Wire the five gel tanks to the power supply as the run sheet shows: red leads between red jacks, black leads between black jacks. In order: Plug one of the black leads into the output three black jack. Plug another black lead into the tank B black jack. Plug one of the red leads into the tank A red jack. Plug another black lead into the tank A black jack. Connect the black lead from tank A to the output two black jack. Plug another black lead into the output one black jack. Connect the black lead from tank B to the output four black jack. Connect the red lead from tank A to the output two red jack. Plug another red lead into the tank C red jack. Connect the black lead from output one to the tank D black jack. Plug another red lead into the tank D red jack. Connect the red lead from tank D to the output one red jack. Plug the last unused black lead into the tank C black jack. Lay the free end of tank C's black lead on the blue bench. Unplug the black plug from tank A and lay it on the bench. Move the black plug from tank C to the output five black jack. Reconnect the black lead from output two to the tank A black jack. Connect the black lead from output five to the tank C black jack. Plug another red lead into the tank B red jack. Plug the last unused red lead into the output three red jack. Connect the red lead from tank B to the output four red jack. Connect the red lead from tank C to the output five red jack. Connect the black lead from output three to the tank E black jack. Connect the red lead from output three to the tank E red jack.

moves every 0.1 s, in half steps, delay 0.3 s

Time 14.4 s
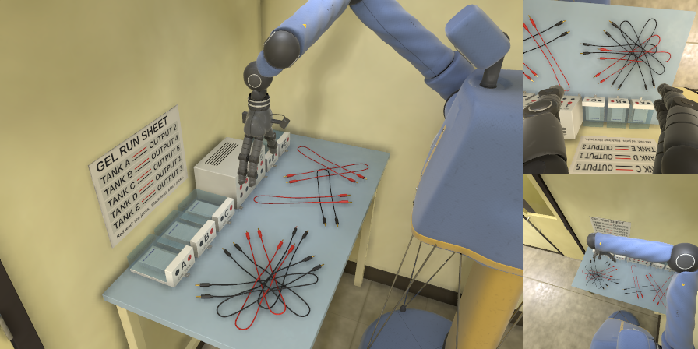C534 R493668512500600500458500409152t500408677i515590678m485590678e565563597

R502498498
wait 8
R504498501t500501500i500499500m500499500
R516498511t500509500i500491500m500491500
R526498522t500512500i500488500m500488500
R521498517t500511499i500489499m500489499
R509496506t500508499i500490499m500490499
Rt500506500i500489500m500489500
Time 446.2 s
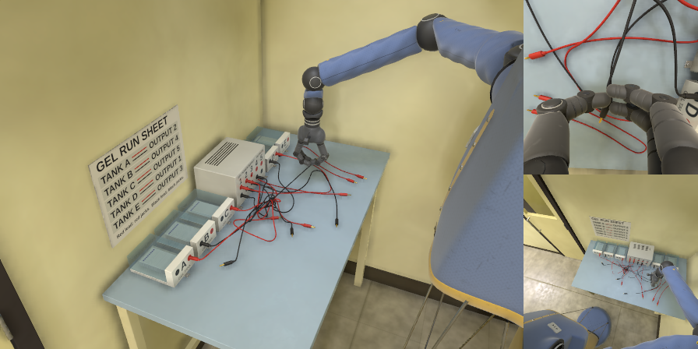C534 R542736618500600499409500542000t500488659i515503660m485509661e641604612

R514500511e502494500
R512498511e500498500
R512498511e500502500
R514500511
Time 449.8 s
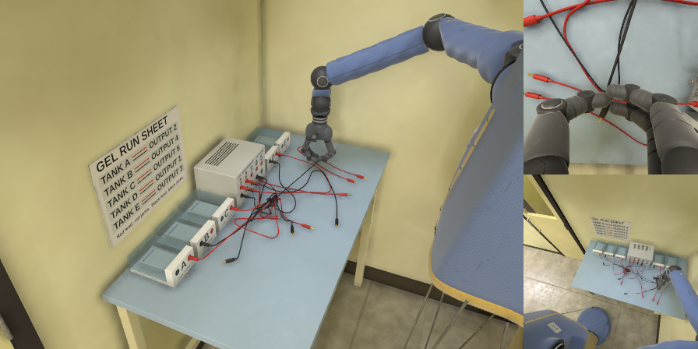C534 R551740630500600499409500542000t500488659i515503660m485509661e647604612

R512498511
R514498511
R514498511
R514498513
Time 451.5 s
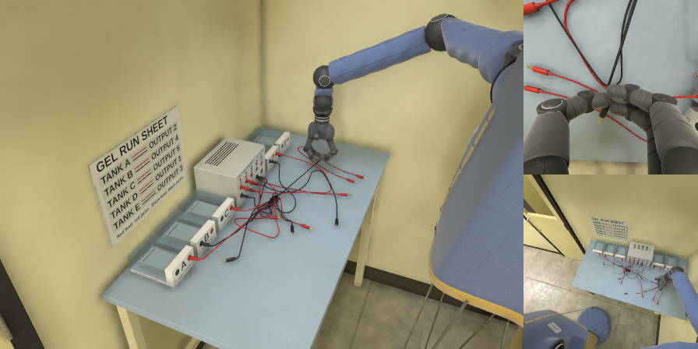C534 R554740634500600500409500542000t500488659i515503660m485509661e649605612

R511496508
R511498508
R511498508
R511498508
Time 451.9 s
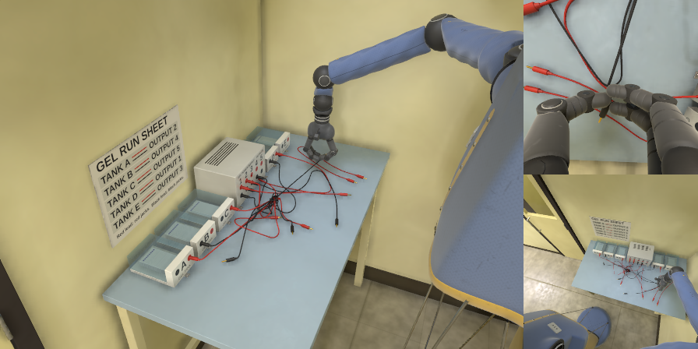C534 R554740634500600500409500542000t500488659i515503660m485509661e649605612

R511496508
R513496509
R512496511
R512498511
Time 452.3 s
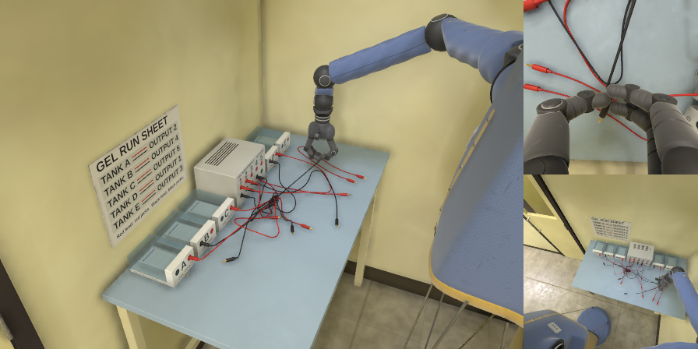C534 R554741635500600499409500542000t500488659i515503660m485509661e649605612

R512498511
R514496511
R514496511
R514496511
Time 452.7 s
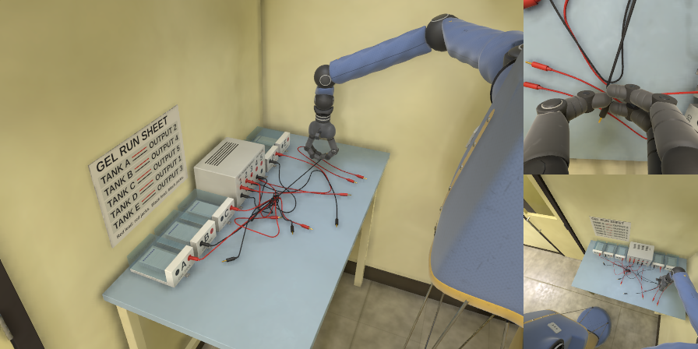C534 R555741636500600499409500542000t500488659i515503660m485509661e650605612

R514498511
R514498511
R514496513
R514496513
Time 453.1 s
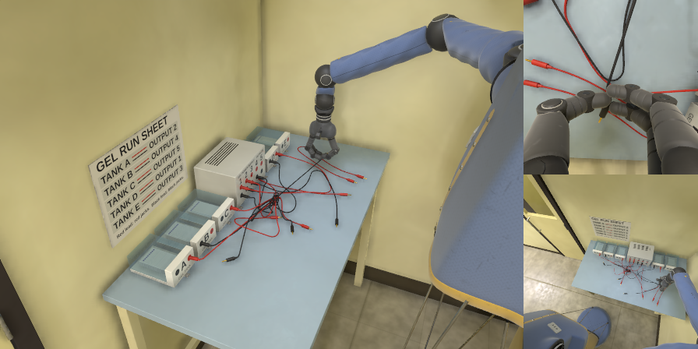C534 R556741637500600499409500542000t500488659i515503660m485509661e650605612

R514496513
R514498513
R516498513
R501496496
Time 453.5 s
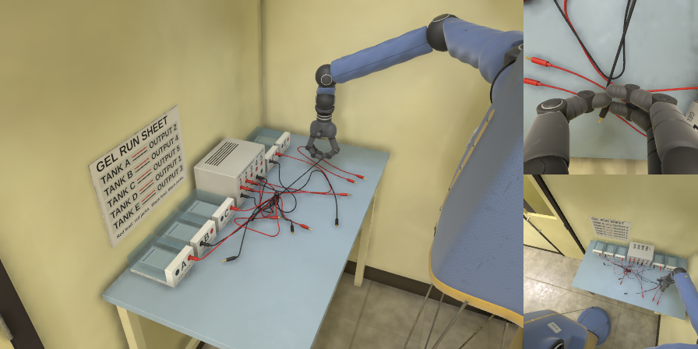C534 R556741638500600499409500542000t500488659i515503660m485509661e651605612

R499494494
hold
hold
hold
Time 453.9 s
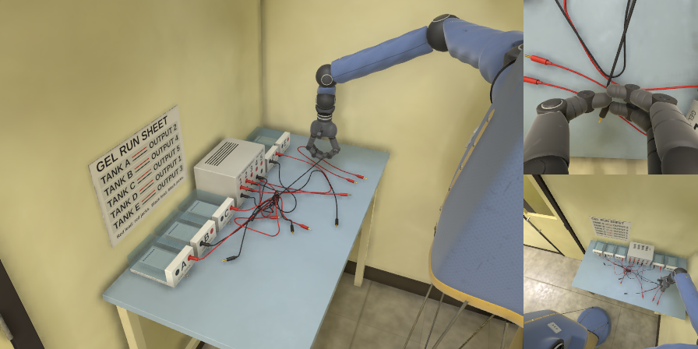C534 R556741638500600499409500542000t500488659i515503660m485509661e651605612

hold
hold
hold
hold
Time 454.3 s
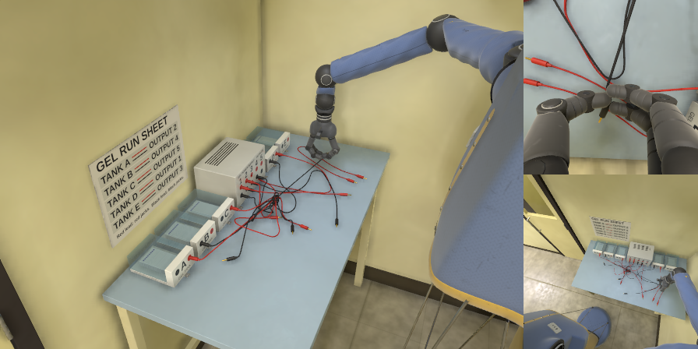C534 R556741637500600499409500542000t500488659i515503660m485509661e651605612

R492490488
R477484473502496500500
R461478461502480500500
R452476453502460500500
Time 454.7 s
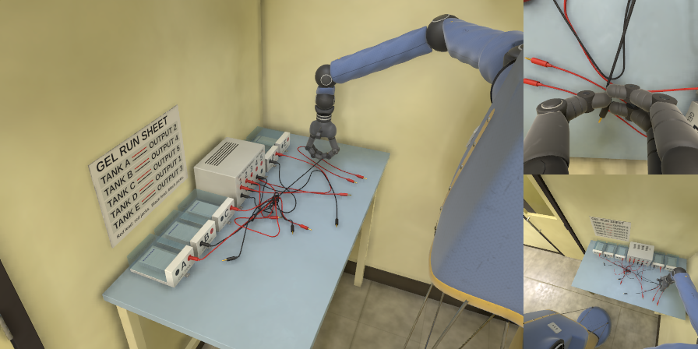C534 R556741637500600499409500542000t500488659i515503660m485509661e651605612

R450480455502446502500t500511493i500492495m500489494e461490500
R457486461501440504500i500491495e469490500
R462488468501438504500t500513492i500490494m500488493e469494500
R465490470501438504500t500514491i500489493m500487493e467496499
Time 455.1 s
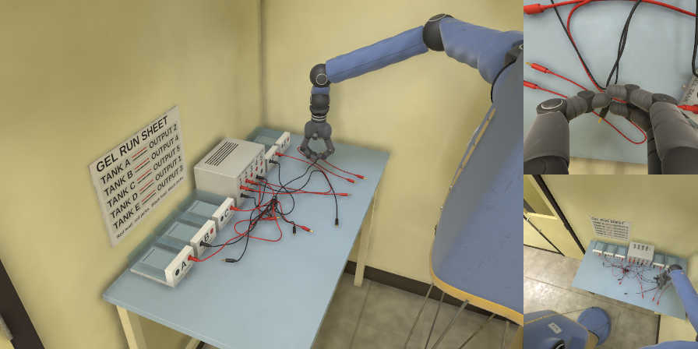C534 R548737630499600501404499527000t500488659i515503660m485509661e646604612

R466492475499438504500
R466494477499438504500m500487492
R464496476499438504500
R464494476499438504500e466496497
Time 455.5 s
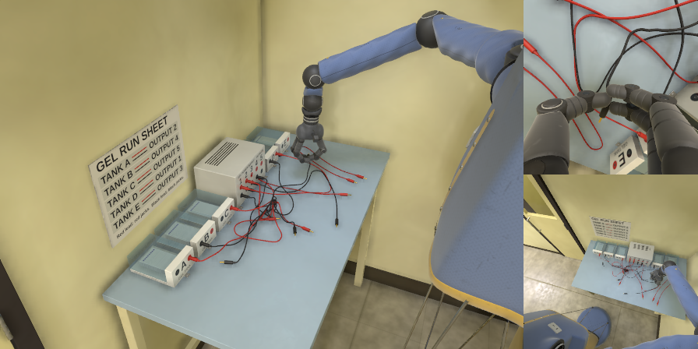C534 R539736623496600501402496480000t500488659i515503660m485509661e640601612

R464496476499436504500e460490496
R464498478499436504500
R461500480499438504500
R458504477497438504500
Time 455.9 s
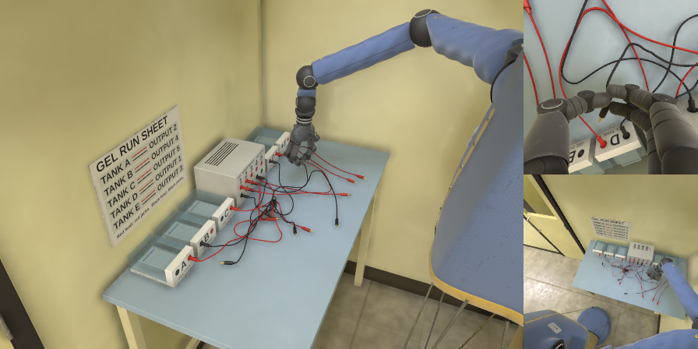C534 R531735618494600497423494436000t500488659i515503660m485508661e634600611

R449508479497438504500
R444516482498442502500e418502481
R447528491500462502500
R453532499500484502500
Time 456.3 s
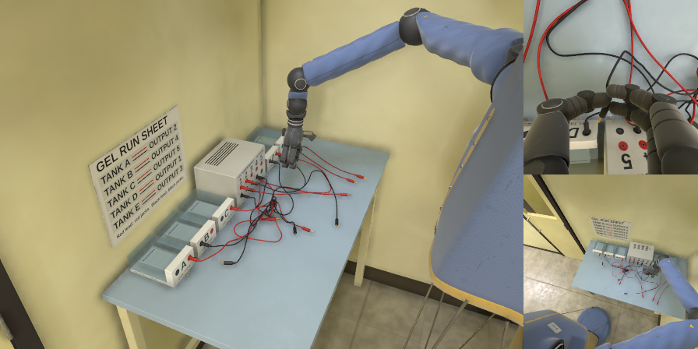C534 R522736614494600493463491408000t500488659i515502660m485508661e624599610

R469530502
R481520504t500513492i500490494m500488493
R493508503t500511492i500491494m500489493
Rt500510494i500492495m500490495
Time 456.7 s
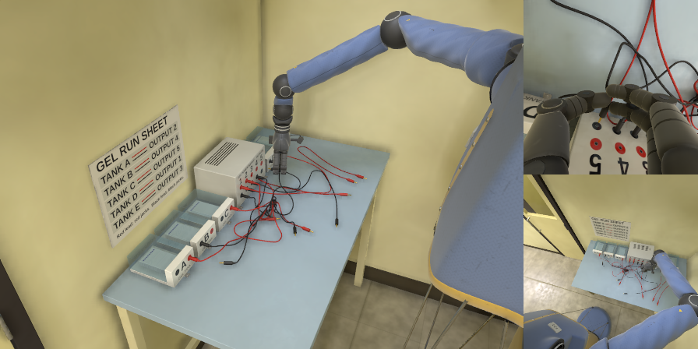C534 R510742612496599489492489401000t500488659i515502660m485508661e608601606

R501496496502500500500t500507496i500495497m500493496
hold
hold
hold
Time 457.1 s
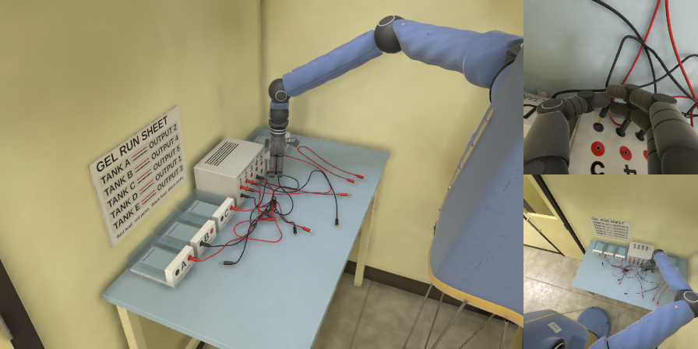C534 R507746613495599489492489401000t500488659i515502661m485508661e605603605

R498496498
R495496497500500498500
R491494496
R488494498500500498500
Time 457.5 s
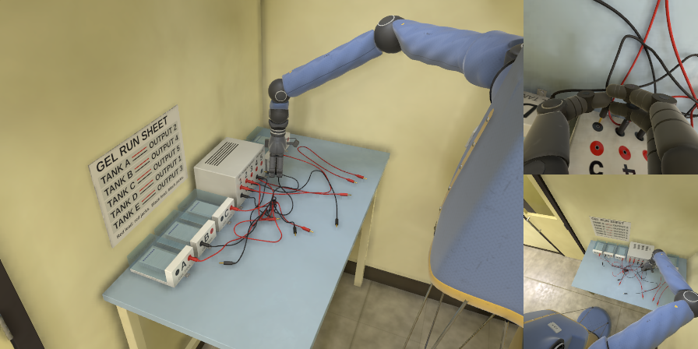C534 R507746613495599490492489401000t500488659i515503661m485508661e605603605

R491496502
R491496502
R491496502
R491496502500506500500
